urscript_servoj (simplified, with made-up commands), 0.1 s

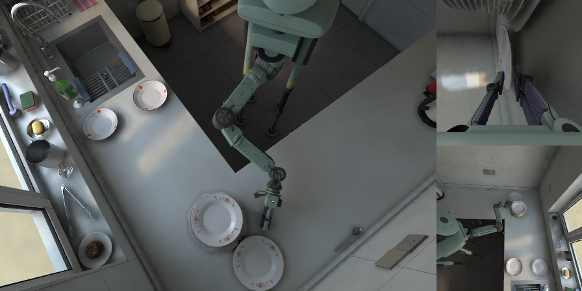R joints 22 88 -105 95 7 -63 9, 938 253 846, 96 13 -26, -26 -4 -97, 19. Torso joints 604. Base. Camera 1016 108 2053, -28 -16 -95, -38 92 -5
servoj([0.3842, 1.5441, -1.8333, 1.6608, 0.1153, -1.1071, 0.1621])
rq_move(215)
set_torso([0.604])
set_base([0.000, 0.000, 0.0000])

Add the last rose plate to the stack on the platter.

servoj([0.3657, 1.5285, -1.8356, 1.5948, 0.1052, -1.0547, 0.1574])
